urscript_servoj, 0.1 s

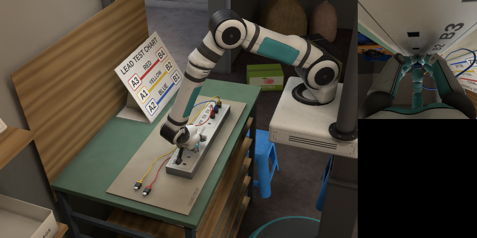R joints -32 53 103 -43 62 123, 483 92 78, -2 -72 -69, 55 -59 59, 23, tips 0 -14 146, 14 -5 146, 14 19 148, 13 -17 93, -23 -7 149. Torso joints 810. Base. Camera -49 1282 1122, 36 -73 -58, -91 -40 -8
servoj([-0.5665, 0.9242, 1.8025, -0.7477, 1.0753, 2.1529])
rq_move(217)
set_thumb([0.000, -0.014, 0.146])
set_index([0.014, -0.005, 0.146])
set_middle([0.014, 0.019, 0.148])
set_ring([0.013, -0.017, 0.093])
set_little([-0.023, -0.007, 0.149])
set_torso([0.810])
set_base([0.000, 0.000, 0.0000])

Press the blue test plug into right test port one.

set_thumb([0.000, -0.014, 0.147])
set_index([0.014, -0.004, 0.147])
set_middle([0.014, 0.019, 0.147])
set_ring([0.012, -0.017, 0.094])
set_little([-0.023, -0.007, 0.147])
